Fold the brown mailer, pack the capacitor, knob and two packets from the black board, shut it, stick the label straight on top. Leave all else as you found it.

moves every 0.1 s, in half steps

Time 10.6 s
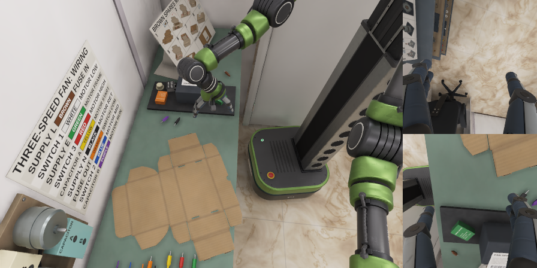C559 R503688388500600500400500493126t500425646i512574647m488574647e553611436 L583681234500600500600500507126t500575645i512426647m488426647e597623314

R503498502t500501500i500499500m500499500 L503498502t500499500i500501500m500501500
R498498506494506508500t500509500i500491500m500491500 L491494508498502503500t500491500i500509500m500509500
R495492514481516521500t500512500i500488500m500488500 L474488518497506508500t500488500i500512500m500512500
R493488525473526532500t500511500i500489500m500489500 L459482527493510512500t500489500i500511500m500511500
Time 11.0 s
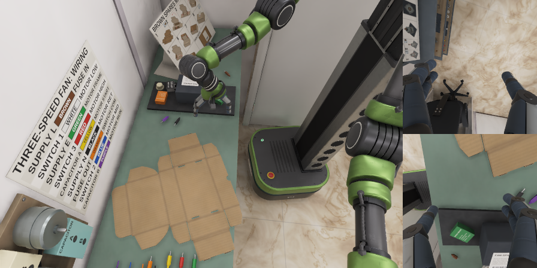C559 R502688388494600495400494498112t500435646i512564647m488564647e556615438 L580680235497600499600503505113t500566646i512436647m488436647e597624315

R493484532468530538500t500510499i500490499m500490499 L450476532492512517500t500489500i500511500m500511500
R489478537469522534500t500502500i500499500m500499500 L437470542488514521500t500498500i500501500m500501500
R484474541470510525500t500511501i500492501m500492501 L422468551488518526500t500489501i500509501m500509501
R477472546474500520500t500504500i500496500m500496500 L412466558485518529500t500496500i500504500m500504500
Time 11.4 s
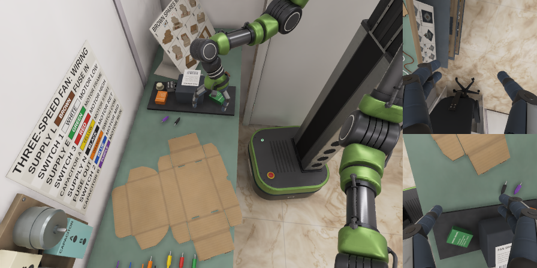C559 R499684393476595480403478512097t500443646i512557647m488557647e569628451 L569675241485599493599514496097t500557646i512443647m488443647e597628322

R476472547477496517500t500510501i500492501m500492501 L407464562486518532500i500503499m500503499
R478474548479496517500t500499499i500501499m500501499 L407464567487516533500t500498500i500501500m500501500
R479474550481496515500t500505500i500497500m500497500 L411464573491514534500t500486500i500510500m500510500
R481476554483496515500t500497499i500501499m500501499 L413468580494512534500t500498500i500502500m500502500
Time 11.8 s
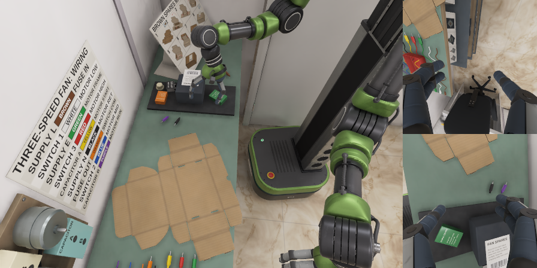C559 R495681400469590470405471513090t500447646i512554647m488554647e573632458 L555671250470595489595529487088t500552646i512447647m488447647e598633332

R483478555485496513500 L415472581497510533500t500503499i500499499m500499499
R484482556485494513500 L417478585501508534500
R484486556486494512500 L418482586504506534500i500497500m500497500
R488488559487494513500 L422486591508506532500
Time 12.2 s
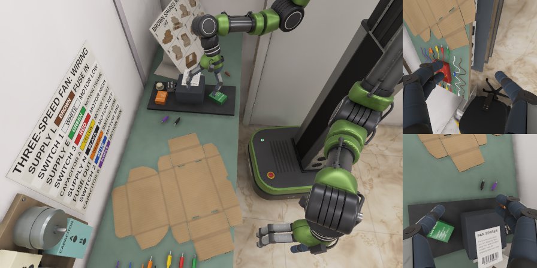C559 R492678409463584460407465512092t500445645i512554647m488554647e576635463 L539667265451586490586547482091t500555645i512446646m488446646e599636340

R489490560489494514500 L425486594510506530500
R493490561489494514500 L430486597511506529500
R496490560490494513500 L434488601514506528500
R498490562490494513500 L438488603515506527500
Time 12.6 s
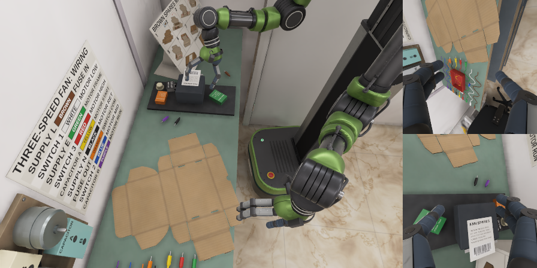C559 R490676417459579455409459512092t500445645i512554647m488554647e580637468 L528665279439579496579559483092t500555645i512446647m488446647e601639347

R501490561490494513500 L439488605519506525500
R503490561492494514500 L444488608520506523500
R506490561491494515500 L448490609521506522500
R509490560491494515500 L456490613521506519500
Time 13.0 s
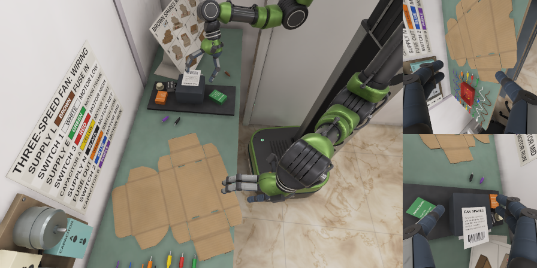C559 R490674428454572448413452511092t500445645i512554647m488554647e584638472 L517663298429570507569572488092t500555645i512446647m488446647e604640352

R512488560493494515500 L460490613522506517500
R516488558493494515500 L465490617525506514500
R519488557493494515500 L468492617526508512500
R520490556493494515500 L474492619527508511500
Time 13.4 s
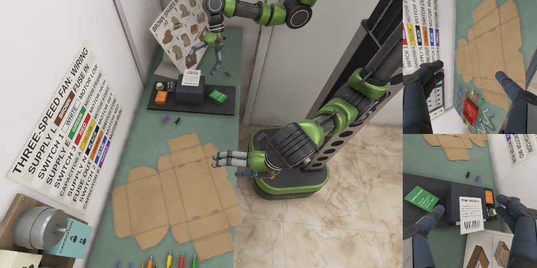C559 R492672437450566444417446510092t500445645i512554647m488554647e590640475 L511662317424562518563578496092t500555645i512446647m488446647e607641358

R523490556493494515500 L477494618527510511500
R526488555495494516500 L484494619527510508500
R528490555495494516500 L490494621528510506500
R531490552495496519500 L497494622528512504500
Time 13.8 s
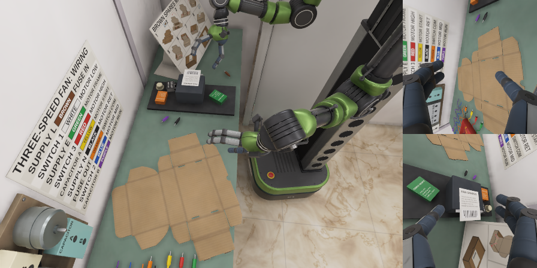C559 R496671446447560440421439509092t500445645i512554647m488554647e596641477 L508661337423556530560580505092t500555645i512446647m488446647e610642362

R535490550496498522500 L501496622529512502500
R536490548496498525500 L507496622527514501500
R537490547498500526500 L513498621528514499500
R541490545498500526500 L517500619527514501500
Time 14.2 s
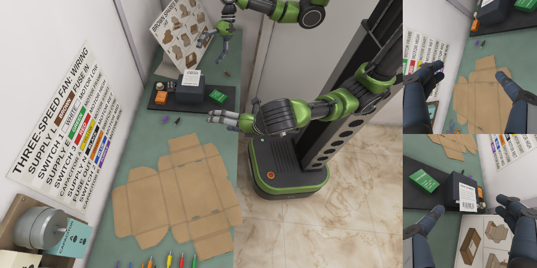C559 R501669454440551438430429510092t500445645i512554647m488554647e606642477 L509660357425550544560579512092t500555645i512446647m488446647e615642365

R542490540498500526500 L523500614527514501500
R532492530500500520500 L519500583520510503500
L513500548
hold
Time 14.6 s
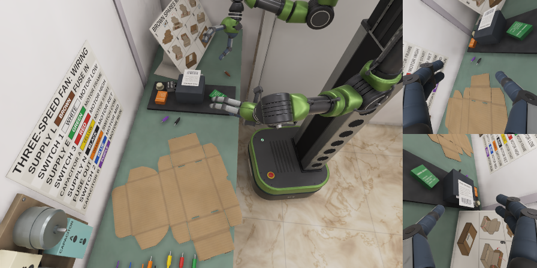C559 R506668458435544438438422510092t500445645i512554647m488554647e614642476 L511660370427544552560578518092t500555645i512446647m488446647e620642367

hold
hold
hold
hold
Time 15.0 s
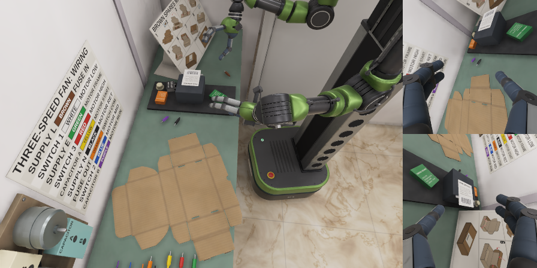C559 R506668458435544438438422510092t500445645i512554647m488554647e614642476 L511660370427544553560578518092t500555645i512446647m488446647e620642367

hold
R504498501 L504498501
R504498501 L504496501
R504498501
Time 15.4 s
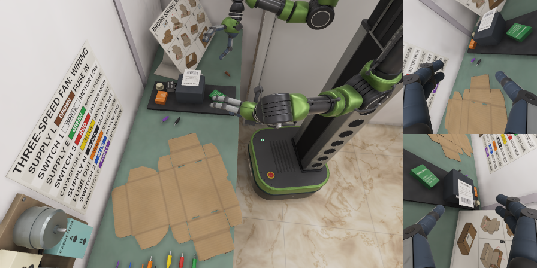C559 R506668458435544438438422510092t500445645i512554647m488554647e615642476 L512660370427544553560578518092t500555645i512446647m488446647e620642367

L504498501
hold
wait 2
E499500
E484502
